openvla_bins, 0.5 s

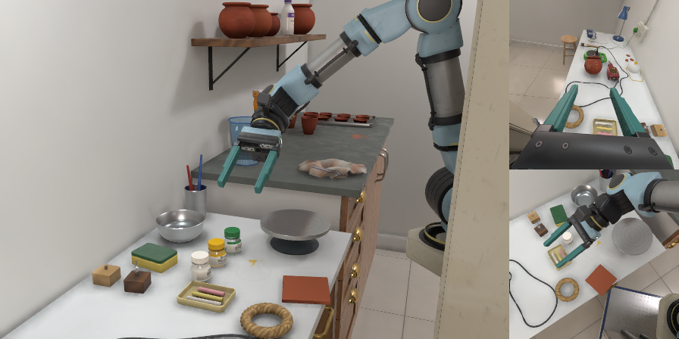R -26 25 896, -32 70 -64, -94 -14 31, 62. Camera 549, 1 -96 -29

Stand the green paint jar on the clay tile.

122 108 224 168 187 117 198
